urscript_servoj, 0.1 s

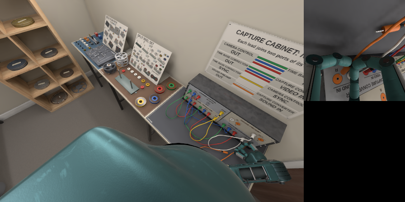R joints 42 29 72 8 -76 -113, 543 -258 897, 52 47 -71, 0 84 55, 3, tips 0 -15 138, 4 3 136, -9 5 135. Torso joints 732. Base. Camera 81 48 1614, 40 37 -84, 68 -73 0
servoj([0.7316, 0.5068, 1.2535, 0.1393, -1.3258, -1.9765])
rq_move(249)
set_thumb([0.000, -0.015, 0.138])
set_index([0.004, 0.003, 0.136])
set_middle([-0.009, 0.005, 0.135])
set_torso([0.732])
set_base([0.000, 0.000, 0.0000])

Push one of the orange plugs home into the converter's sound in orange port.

servoj([0.7232, 0.5148, 1.2363, 0.1439, -1.2904, -1.9714])
rq_move(255)
set_thumb([0.000, -0.009, 0.134])
set_index([-0.001, -0.001, 0.132])
set_middle([-0.005, 0.003, 0.133])
set_base([0.000, 0.000, -0.0003])
